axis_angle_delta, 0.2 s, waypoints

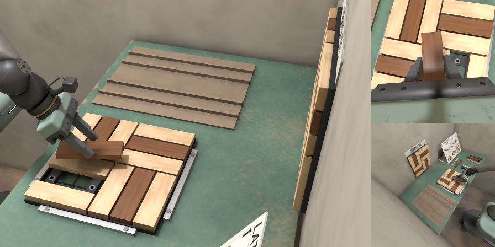R 525 -105 80, 56 16 -81, 27 -96 0, 45. Camera 954 -769 765, -23 74 -64, 96 29 -1

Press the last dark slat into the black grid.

position: -1.4 -3.7 -0.2; rotation: 0.00 0.00 -1.00 9.0; gripper: 3.5
